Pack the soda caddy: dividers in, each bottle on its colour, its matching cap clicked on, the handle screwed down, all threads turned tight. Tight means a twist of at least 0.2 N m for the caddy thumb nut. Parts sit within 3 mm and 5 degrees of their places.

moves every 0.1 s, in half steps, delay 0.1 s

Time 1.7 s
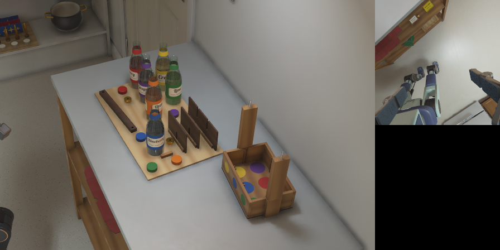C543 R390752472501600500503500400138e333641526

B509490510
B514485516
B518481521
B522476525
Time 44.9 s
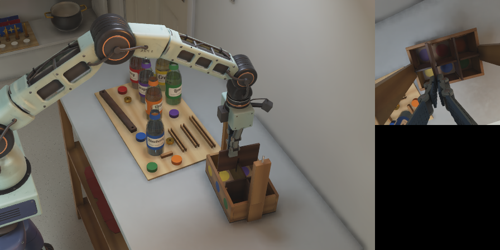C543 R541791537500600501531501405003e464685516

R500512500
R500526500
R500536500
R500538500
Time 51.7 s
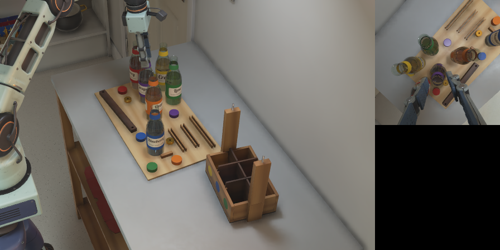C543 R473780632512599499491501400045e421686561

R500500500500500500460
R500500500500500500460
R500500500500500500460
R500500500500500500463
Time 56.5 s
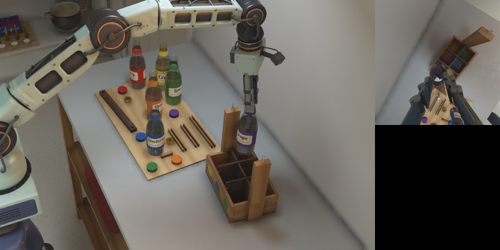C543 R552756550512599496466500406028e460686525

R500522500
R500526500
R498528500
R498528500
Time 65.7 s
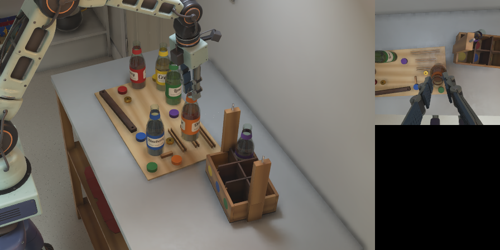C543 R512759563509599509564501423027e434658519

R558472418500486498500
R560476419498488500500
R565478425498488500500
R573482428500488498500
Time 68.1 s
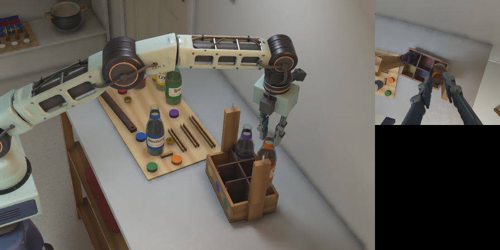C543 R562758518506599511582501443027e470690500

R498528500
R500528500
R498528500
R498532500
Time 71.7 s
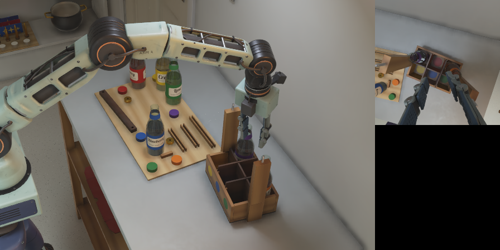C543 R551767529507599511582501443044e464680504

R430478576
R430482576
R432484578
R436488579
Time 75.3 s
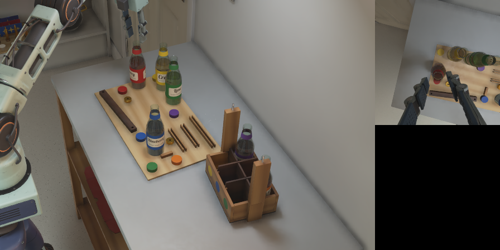C543 R464771652507599511582500443044e424693564

R498542500
R500534500
R500522500
R500510500
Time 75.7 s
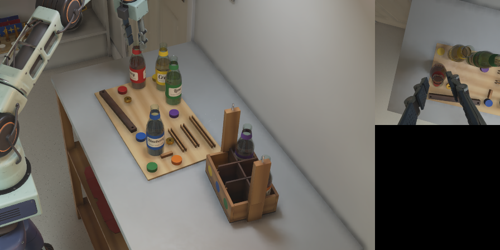C543 R464779652507599511582500443044e425695565

R500504500
hold
hold
hold
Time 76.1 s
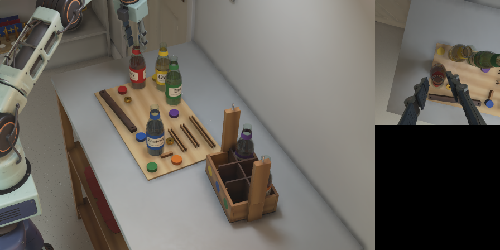C543 R464780652507599511582500443044e425695565

R500500500500500500460
R500500500500500500460
R500500500500500500460
R500500500500500500465
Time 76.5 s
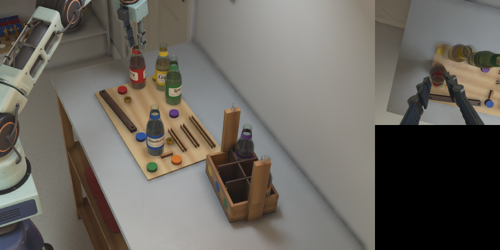C543 R464780652507599511582500443029e425695565

hold
hold
R502488498
R505472493
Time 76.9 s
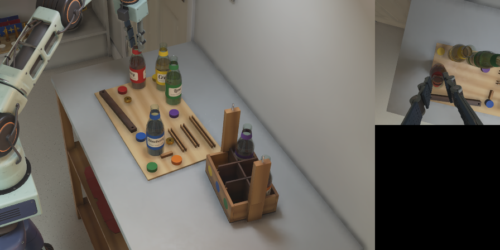C543 R464780652507599511582500443028e425695565

R513460473
R525462445
R536468422e504426452
R543474409e504430446
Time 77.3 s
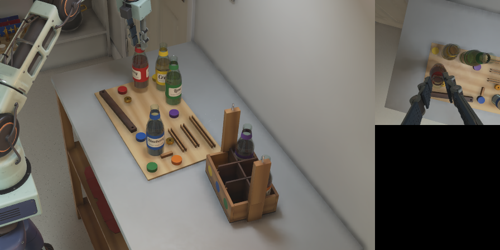C543 R468773644507599511582501443028e425687560

R546476405
R550476401
R550474401
R550474401
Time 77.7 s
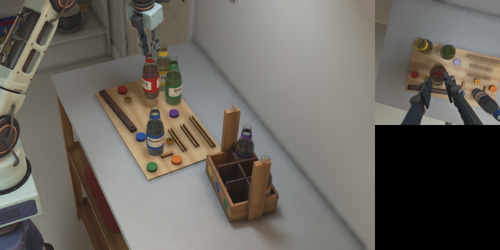C543 R479769623507599511582501443028e427673547

R550476403
R552478404
R554478406
R554476406
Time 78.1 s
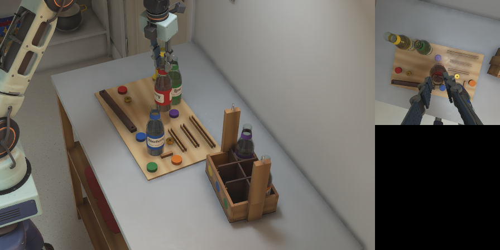C543 R490764602507599511582501443028e430664535

R554476404
R554478406
R556480406
R557480408
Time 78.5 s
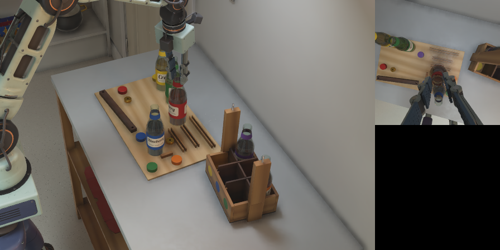C543 R502760581507599511582500443028e432659524

R558478406
R557480408
R560480406
R561480409500500500500
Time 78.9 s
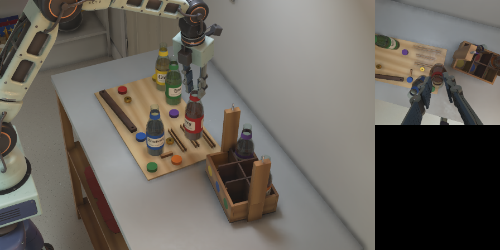C543 R515756561507599511582500443028e436658515

R561482413
R567484413
R574488418
R581492429
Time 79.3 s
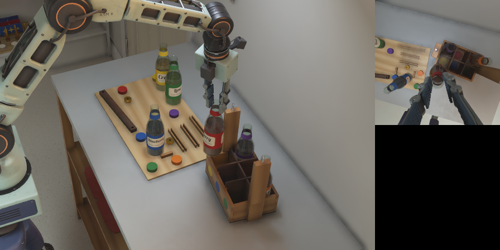C543 R529753541507599511582501443028e442660509

R591498449
R596506471
R590510493
R570508506
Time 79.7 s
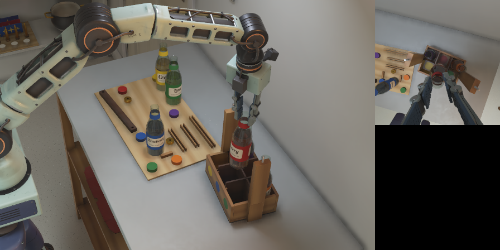C543 R549753532506599510582501443028e457672506

R543504509
R517502506
R502502502
hold
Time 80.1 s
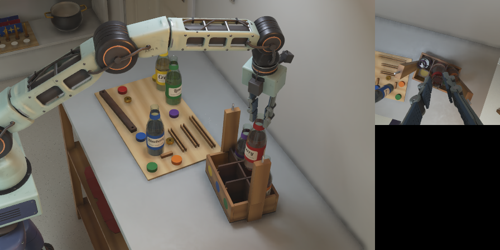C543 R556756533507599511582500443028e466684507

hold
hold
R500504500
R502514502
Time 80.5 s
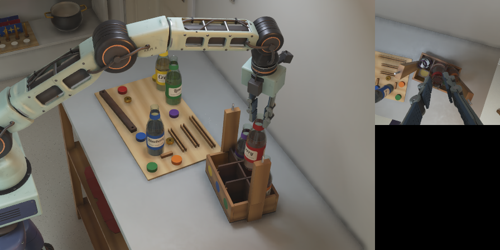C543 R556756533507599511582500443028e465684507

R500522502
R500526500
R500526500
R498528500
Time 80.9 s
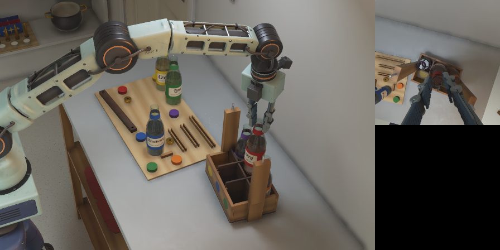C543 R557761534507599511582500443028e466684507

R498528500
R498530500
R500540498
R500548500
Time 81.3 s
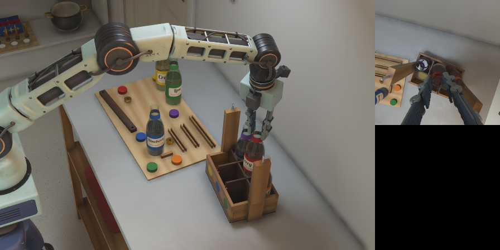C543 R557768534507599511582500443028e466685507

R498546500
R498536500
R498524498
R500514498
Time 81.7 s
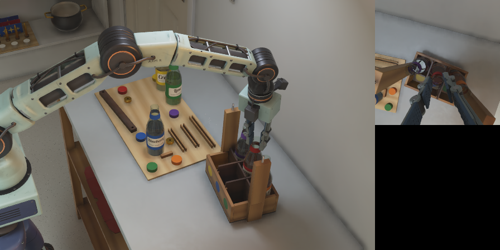C543 R557778534507599511582500443028e468688508

R500506500
R500504500
hold
hold
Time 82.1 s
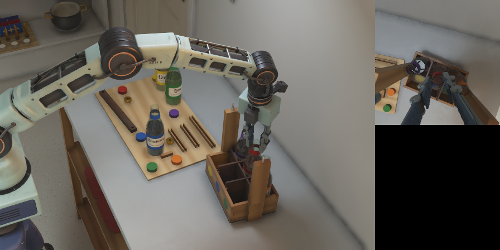C543 R557780534507599511582500443028e468689508

R500498500
hold
hold
hold
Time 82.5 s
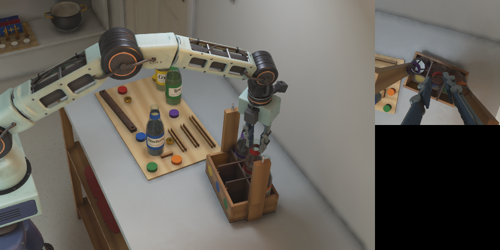C543 R557780534507599511582500443028e468689508

R500500500500500500516
hold
hold
hold
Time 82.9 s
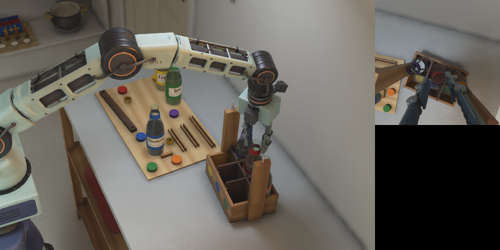C543 R557780534507599511582500443044e468689508

R500490500
R500462500
R497436506
R488426519
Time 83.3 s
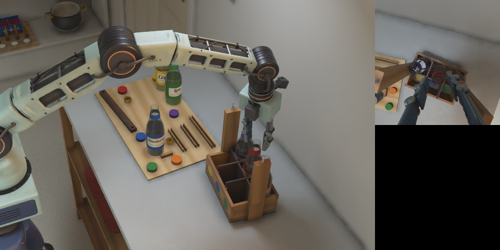C543 R557774534507599511582500443044e468688507

R477428540
R467430560502500500500
R459440576502500498500
R452458583502500498500
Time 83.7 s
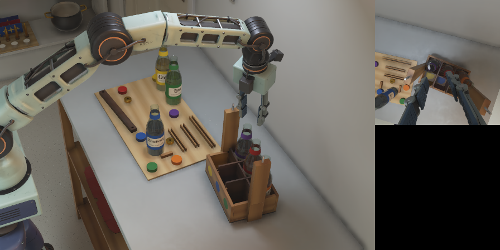C543 R551759543508599512582500443044e463681510

R447474590502500498500
R445490592502500498500
R445500592502500498500
R444508594
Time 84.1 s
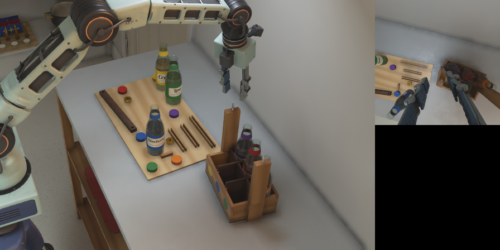C543 R539754563510599513582499443044e454674517

R445514592504500498500
R445516592
R445514592504500498500
R444516594
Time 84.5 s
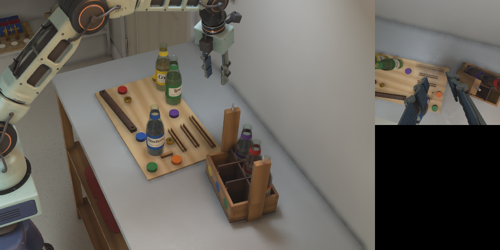C543 R527757583511598515582500443044e448671525

R445518592502498498500
R445516592504498498500
R447514592504500498500
R444514594
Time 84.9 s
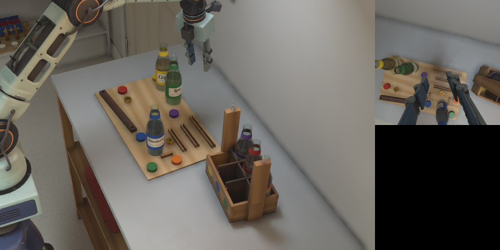C543 R515760603512598517582500443044e443673533

R444516594502500498500
R445516592
R447516592504500498500
R447516592504500498500
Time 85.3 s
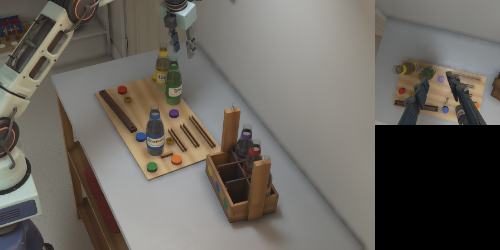C543 R503764624513597518582500443044e439678544

R447516590502500498500
R447514588502500498500
R454514579
R465510560
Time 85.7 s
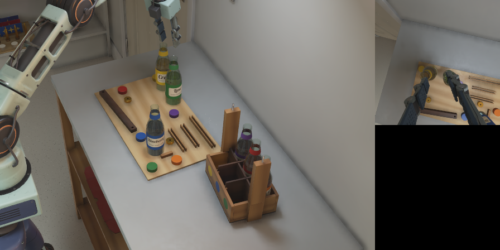C543 R491767643514597520582500443044e434688555

R477508542
R492506519
R499506506
R502504500
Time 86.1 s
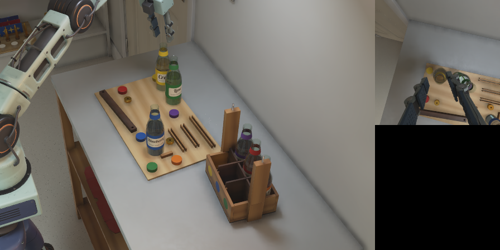C543 R487769651514597520582500443044e433696561

hold
hold
hold
R499512494
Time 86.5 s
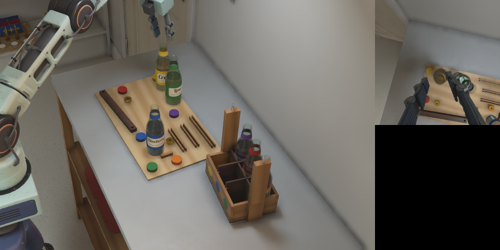C543 R487769651514597520582500443044e433696561

R499526490
R499538492
R500542498
R500536500
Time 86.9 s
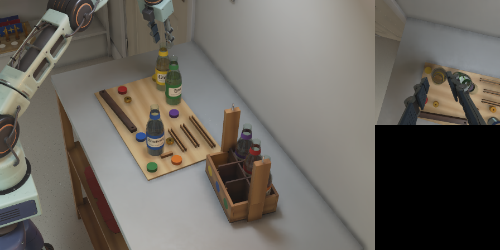C543 R487775649514597520582500443044e433695560

R500522500
R500508500
R500504500
hold
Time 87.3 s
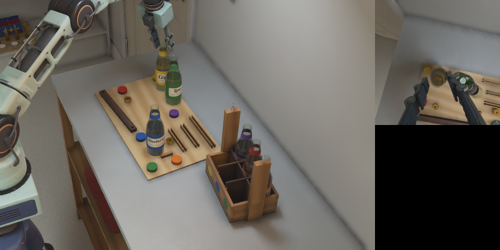C543 R487780649514597520582500443044e433696561

hold
hold
R500500500502500500460
R500500500502500500460
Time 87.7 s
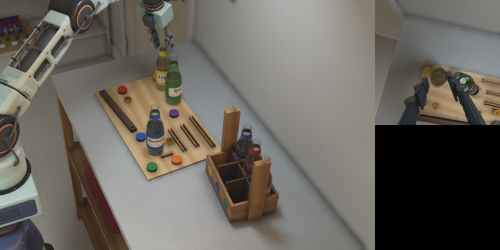C543 R487780649514597520582500443044e433696561

R500498500500500500460
R500500500500500500463
hold
R500500500
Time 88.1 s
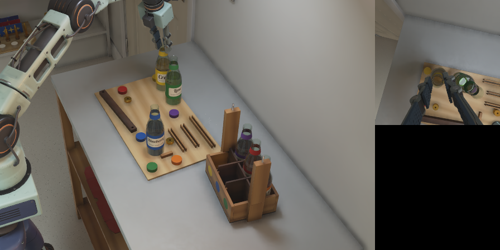C543 R487780649514597521582501443028e433696560

R498490500498500500500
R495472495
R482462480
R463466455
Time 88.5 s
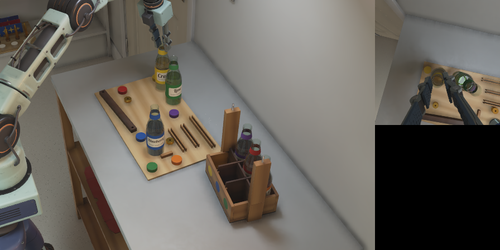C543 R486777648514597520582500443028e433695560

R454474430e461402453
R460476411498498502500e463406443
R480478399
R503480394
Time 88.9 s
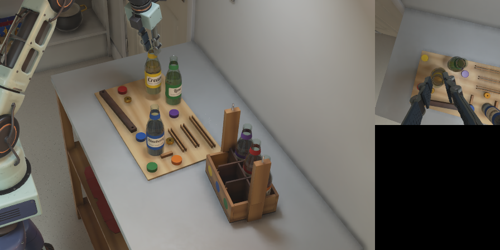C543 R478772633514597521583500444028e425675550

R523480394
R536480400
R546480405
R552480406
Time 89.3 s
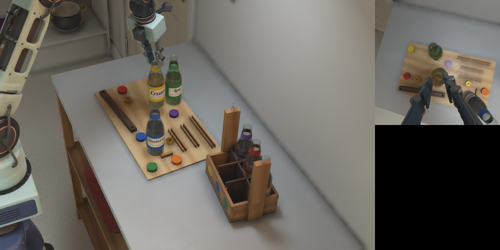C543 R483768610514597520583500444028e424662536

R554480406
R554482406
R552482406
R549480407
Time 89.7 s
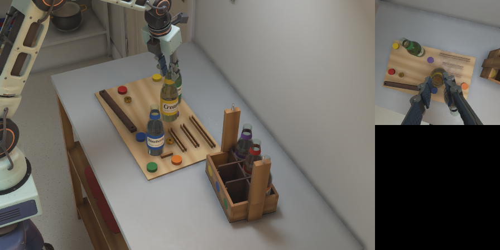C543 R495764590513597520583500444028e427657524

R551480407
R552480406
R551480407
R553480408
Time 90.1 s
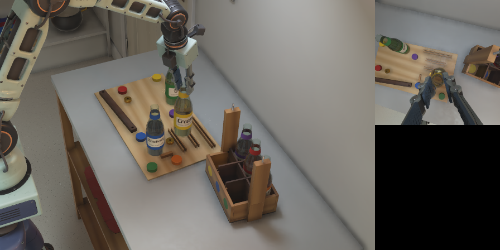C543 R506760570513597520583500444028e430654515

R557480412500502500500
R565482415
R572484424
R577486443
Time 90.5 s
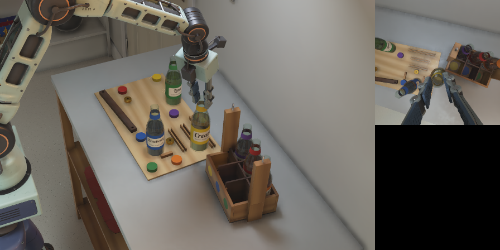C543 R520757551513597520582501443028e434655508

R573488462
R561490481
R539494493
R516500500
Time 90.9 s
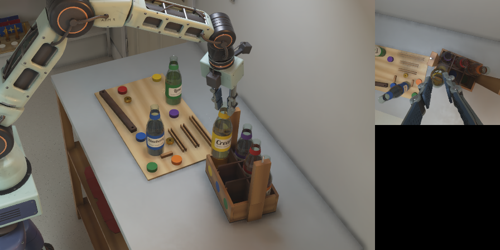C543 R534755544513597520582501443028e444660506

R502504500
hold
hold
hold
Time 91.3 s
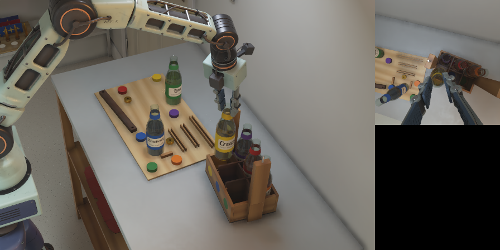C543 R535756544514597520582500443028e445662506

R502500500
R504502500502500500500
R502506500
R500510500
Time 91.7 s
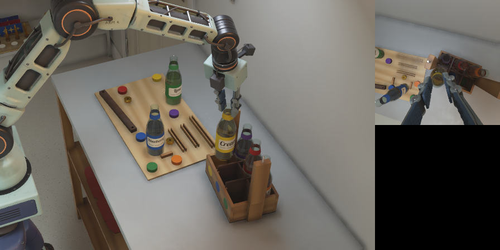C543 R536756544513597521582501443028e446662506

R498518500
R500524500
R500528498
R500528500
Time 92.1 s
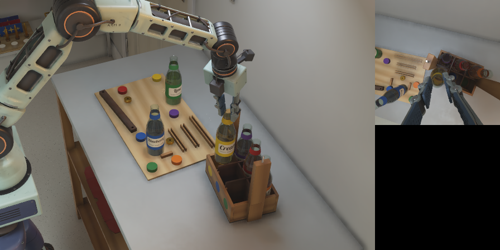C543 R536761544514597521582501443028e447663506

R498530500
R498530500
R498538500
R498546500
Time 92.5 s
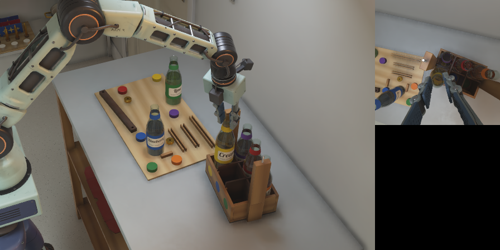C543 R536769544514597521582501443028e449665507

R498546500
R500536500
R498524500
R498516500
